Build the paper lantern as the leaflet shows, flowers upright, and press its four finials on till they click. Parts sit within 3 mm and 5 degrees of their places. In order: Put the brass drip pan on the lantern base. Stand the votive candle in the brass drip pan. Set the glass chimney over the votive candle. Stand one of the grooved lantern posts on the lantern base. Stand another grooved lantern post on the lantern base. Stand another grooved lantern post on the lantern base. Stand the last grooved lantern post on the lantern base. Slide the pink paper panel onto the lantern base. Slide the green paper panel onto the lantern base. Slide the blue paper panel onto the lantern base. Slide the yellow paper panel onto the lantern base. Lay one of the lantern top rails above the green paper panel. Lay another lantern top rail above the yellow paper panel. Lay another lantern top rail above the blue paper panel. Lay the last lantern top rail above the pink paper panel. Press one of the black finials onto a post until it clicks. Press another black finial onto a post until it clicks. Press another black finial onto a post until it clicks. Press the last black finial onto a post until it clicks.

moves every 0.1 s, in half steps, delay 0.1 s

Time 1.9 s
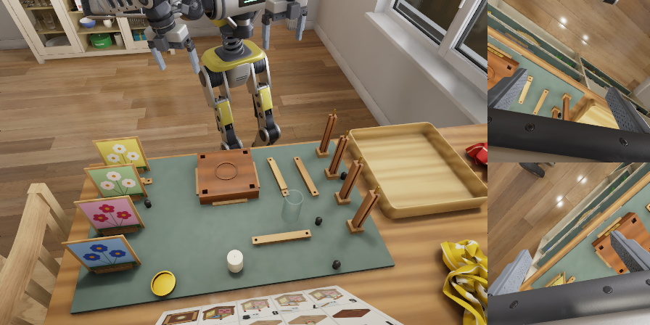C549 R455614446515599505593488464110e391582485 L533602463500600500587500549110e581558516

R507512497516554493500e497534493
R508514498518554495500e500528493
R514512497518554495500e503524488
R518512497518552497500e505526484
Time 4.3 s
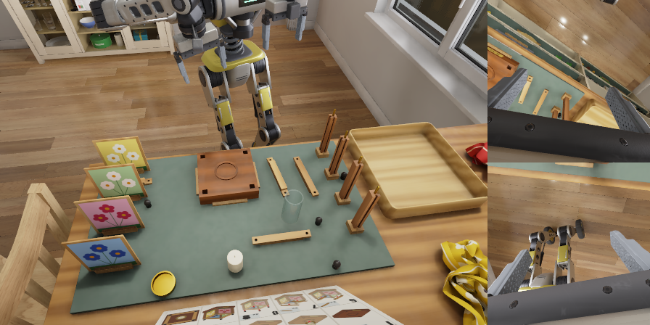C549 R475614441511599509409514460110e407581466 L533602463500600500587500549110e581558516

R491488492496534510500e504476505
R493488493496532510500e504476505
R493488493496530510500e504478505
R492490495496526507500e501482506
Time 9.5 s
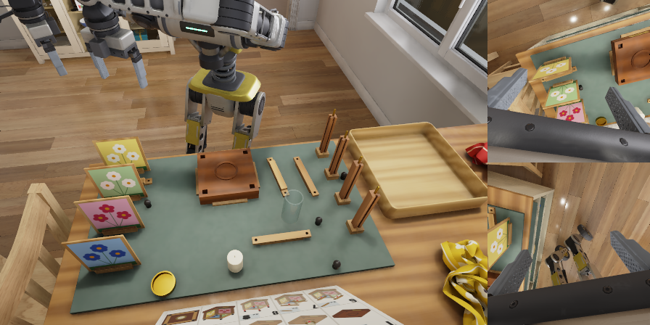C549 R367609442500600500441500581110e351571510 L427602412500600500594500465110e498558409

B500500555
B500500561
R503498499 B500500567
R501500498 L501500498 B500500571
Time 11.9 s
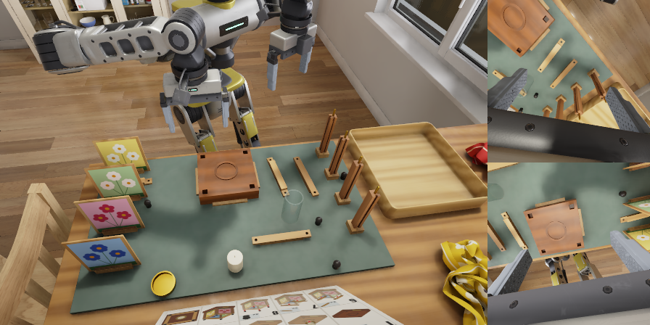C549 R477609375500600500401500485110e409571392 L532602414500600500575500567110e567558476

R497500501
hold
R500500500
hold
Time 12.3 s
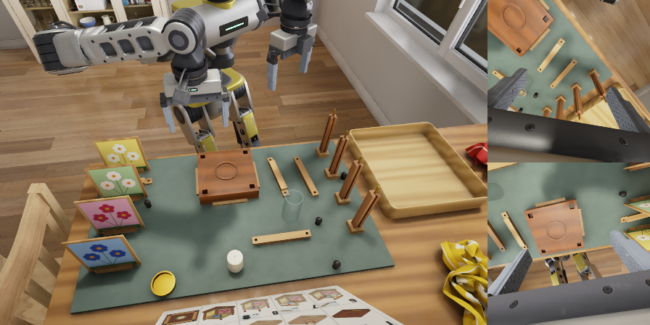C549 R477609375500600500401500485110e409571392 L532602414500600500575500567110e567558476

hold
R496500488500502500470 L507490507500492500500
R489504472498504499500 L517480518500482500500
R483526452496506500500 L532486532500466500500
R477552436496508500500 L544500547500452500500
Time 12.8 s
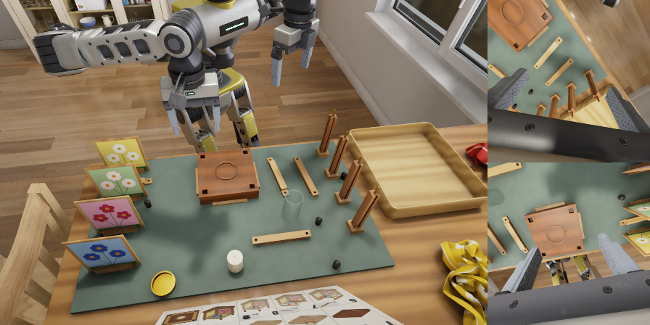C549 R476609371500600499401500487080e409572392 L534600417500600500568500573110e568557478

R473568424493508500500 L554506553500446500500
R471574418493510500500 L556508557500442500500
R470576417493510500500 L555508556502442501500e540490568
R470578417493510500500 L555510556502442501500
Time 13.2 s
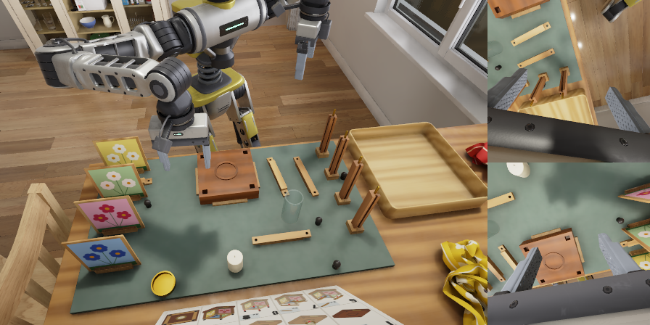C549 R470624355500600495400500494080e407578391 L546601428500600499532500595110e578555490

R471578415491510499500 L555508556500442500500
R471576415491510499500e509526489 L556510557500442500500
R471576415493510500500e516530486 L556510557500440500500
R471578415493510500500e524522484 L555510556503440499500
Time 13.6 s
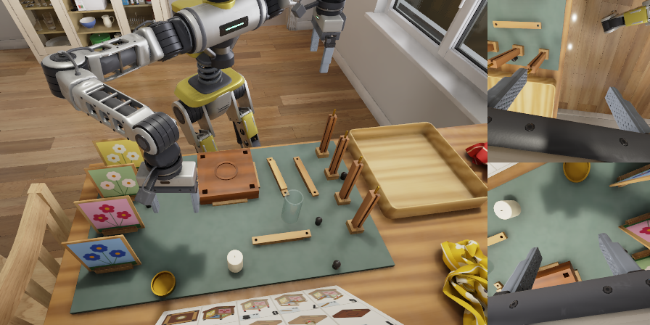C549 R463641337500600490400500501080e408583389 L558603441500600499489501599110e586555505

R472576416491510499500e533514481 L555508556503442499500
R472574416491510499500 L556508557500442500500
R473574419493510500500 L555508559500442500500
R477572428493508500500 L555510556500442500500
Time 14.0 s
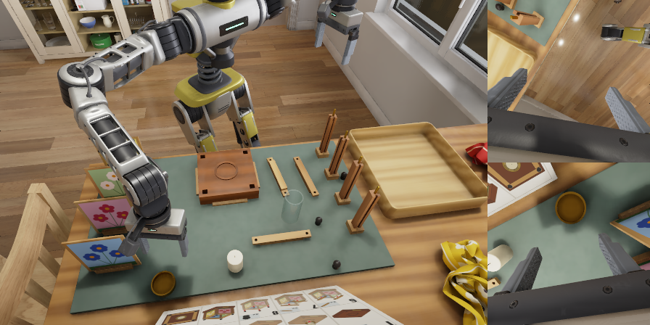C549 R457658319498599486400500509080e415587385 L570605453500600499447501585110e590556520

R484558450 L555510556502442501500
R492540471496504500500 L556508557502442501500e504516564
R499520487 L555508559501442498500e500516564
L554510557501442498500e500522559
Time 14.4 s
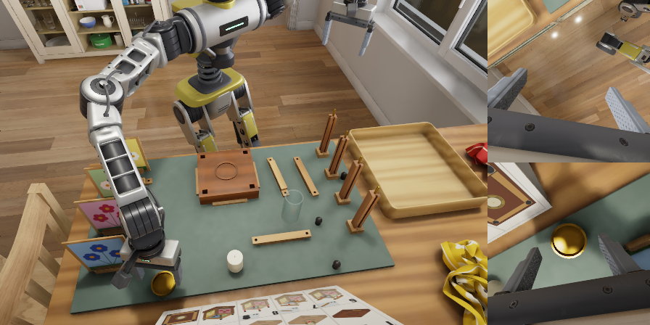C549 R453669309498599483401500513080e424593381 L582607465499600500416500554110e592560535

L555510556500442500500e500526557
L555510556500442500500
L553510555500444500500
L551512551501448498500
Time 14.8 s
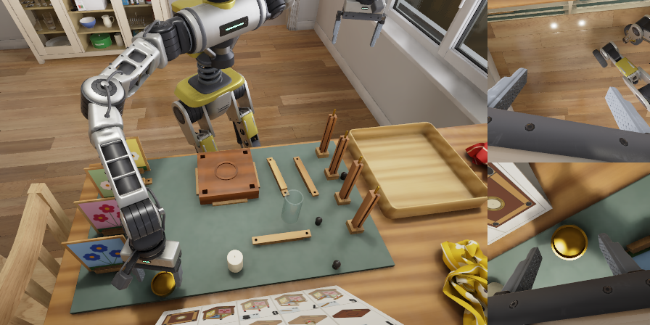C549 R454669309498598483401500513080e425594381 L593610478500600499401500512110e592566548

L538518538501462498500
L523522524502476501500
L510516511502488501500
hold
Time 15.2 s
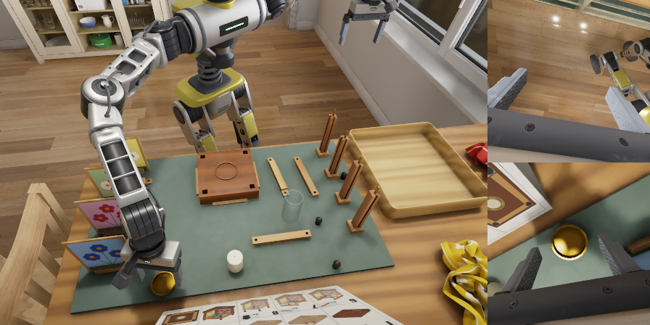C549 R454669309498598483401500513080e425594381 L600613485499600500401499487110e592572555

hold
hold
hold
R500518500
R500536500
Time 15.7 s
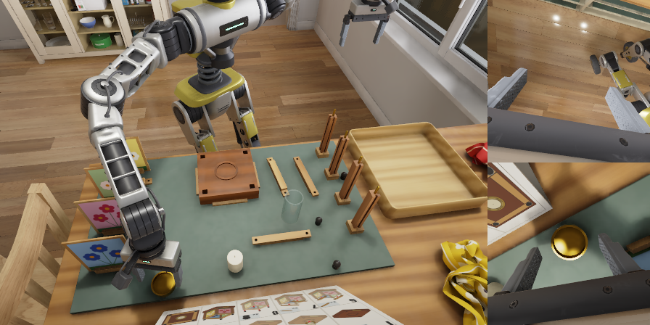C549 R454669309498598483401500513080e425594381 L600614485500600500401500486110e592573555

R501536498
R501526498
R500512500
hold
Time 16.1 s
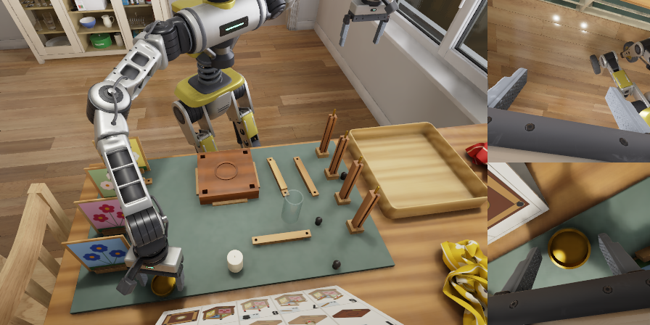C549 R454676309498598483401500513080e427597380 L600614485500600500401500486110e592573555

R500500500
R500500500500500500460
R500500500500500500460
R500500500500498500460
R500500500500498500490
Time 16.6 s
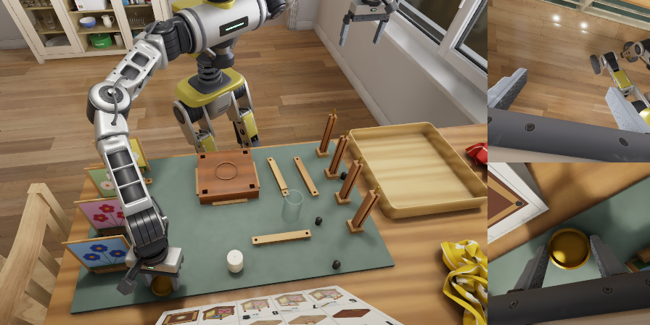C549 R454676309498598483401500513057e427597380 L600614485500600500401500486110e592573555

R500500500500500500490
R500500500500502500490
hold
hold
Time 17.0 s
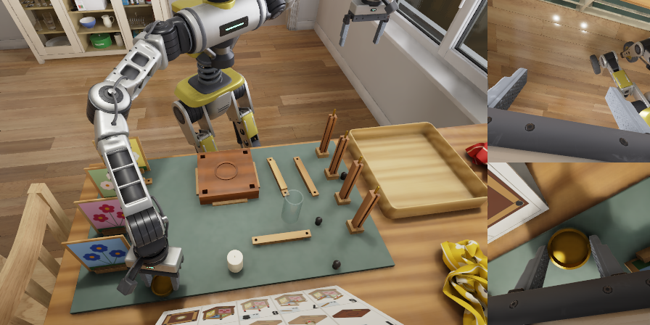C549 R454676309498598483401500513057e427597380 L600614485500600500401500486110e592573555

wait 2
R500480500
R502458504
R509440523
R521438546
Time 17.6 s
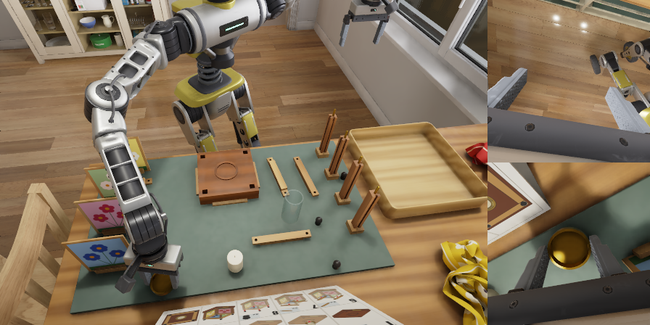C549 R454672309498598483401500513057e425595381 L600614485500600500401500486110e592573555

R532456577
R545478602
R551490615
R551492617
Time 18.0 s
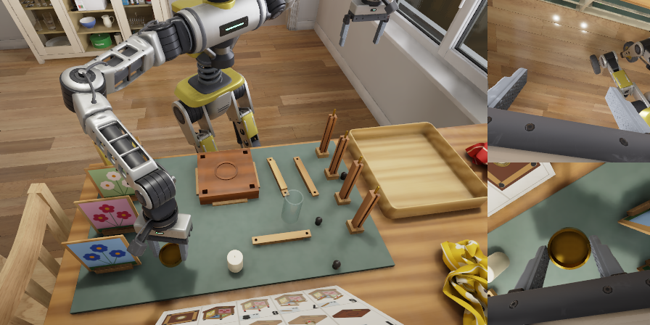C549 R460663325498598482401500513057e414590385 L600614485500600500401500486110e592573555

R551494617
R553494618
R553494618
R551492617
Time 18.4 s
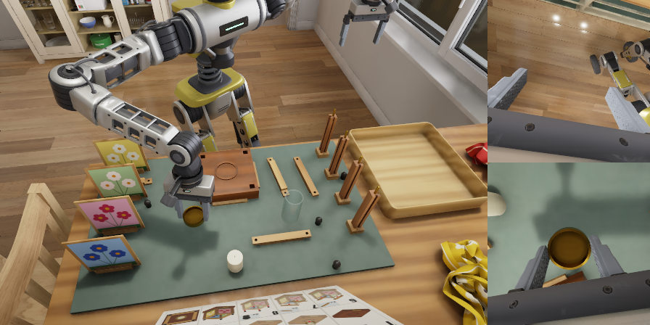C549 R471661350498598482401500513057e408590388 L600614485500600500401500486110e592573555

R551494617
R552496616e545484481
R550498612e554480478
R545502602e559486478
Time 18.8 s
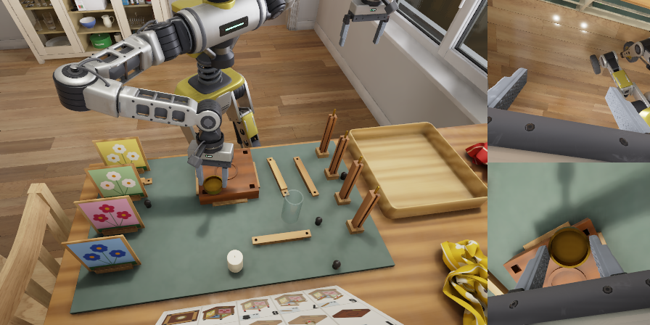C549 R482660375497598482401500513057e414588385 L600614485500600500401500486110e592573555

R532514570e547496482
R517522537e531502489
R508516514
L500500500
